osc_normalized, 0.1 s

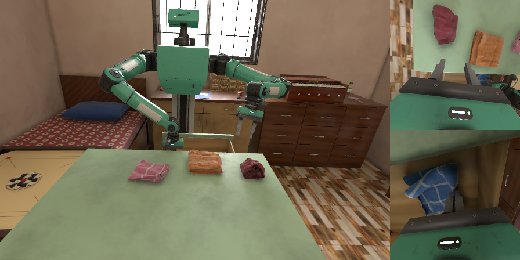R 478 -21 680, 0 6 -100, 1 -100 -6, 3. L 624 316 916, 29 -20 -94, -3 -98 20, 49. Base. Camera 1516 68 1320, -92 2 -40, 0 100 4

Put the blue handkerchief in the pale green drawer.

[0.003, 0.002, -0.007, 0.000, 0.000, 0.000, 0.89, 0.000, 0.000, 0.000, 0.000, 0.000, 0.000, 0.10, 0.000, 0.000, 0.000]
